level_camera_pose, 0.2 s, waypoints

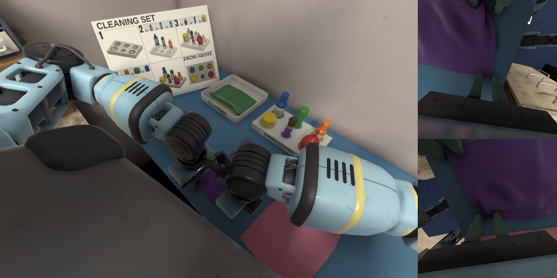R 70 488 154, 0 100 1, 73 -1 69, 25. L -37 485 224, 1 100 0, -72 1 -69, 20. Base. Head 36 52. Camera 482, 0 79 62, 100 0 0
R518622288500600501573499569025 L491621306501600500428501431020 B500500500 E500500

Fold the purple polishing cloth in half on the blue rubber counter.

R517623288500600501573499569028 L490621306501600500428500431020
